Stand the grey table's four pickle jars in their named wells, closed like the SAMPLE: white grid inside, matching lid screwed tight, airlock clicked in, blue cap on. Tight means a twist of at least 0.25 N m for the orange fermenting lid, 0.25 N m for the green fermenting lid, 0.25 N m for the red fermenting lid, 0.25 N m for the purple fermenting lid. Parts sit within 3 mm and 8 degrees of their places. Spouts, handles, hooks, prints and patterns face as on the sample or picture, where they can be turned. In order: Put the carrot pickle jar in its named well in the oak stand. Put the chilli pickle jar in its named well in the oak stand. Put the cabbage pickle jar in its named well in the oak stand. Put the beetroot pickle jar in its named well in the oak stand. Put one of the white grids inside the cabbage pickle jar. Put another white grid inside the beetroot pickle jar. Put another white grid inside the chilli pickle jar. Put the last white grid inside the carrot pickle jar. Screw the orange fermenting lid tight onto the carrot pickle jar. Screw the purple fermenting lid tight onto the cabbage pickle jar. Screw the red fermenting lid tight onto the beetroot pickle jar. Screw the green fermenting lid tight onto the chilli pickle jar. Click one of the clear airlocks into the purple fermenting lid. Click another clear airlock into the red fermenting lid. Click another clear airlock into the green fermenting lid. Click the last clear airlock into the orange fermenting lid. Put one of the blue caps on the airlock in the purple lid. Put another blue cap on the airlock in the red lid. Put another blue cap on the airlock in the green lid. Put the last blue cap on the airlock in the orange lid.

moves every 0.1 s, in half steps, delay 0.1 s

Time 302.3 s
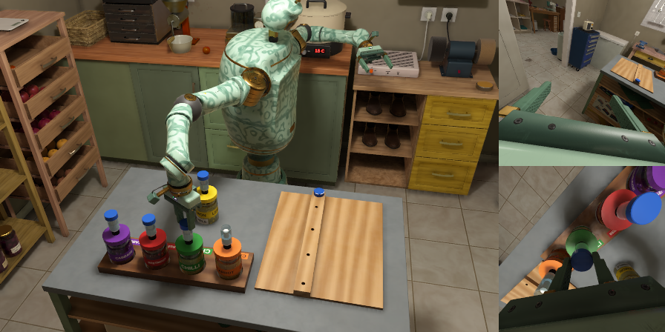C535 R446732501502600499425502566038e443673573 L638717738528534410405500470110e558701819

hold
hold
R500516497
R502506499500500500518
R500504500
hold
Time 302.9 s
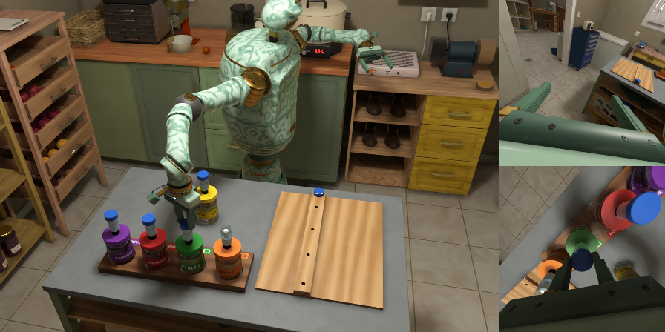C535 R446732501502600500425502566056e443673574 L638716737528534410405500470110e558701819

hold
hold
R500494500
R502490499
R500484500
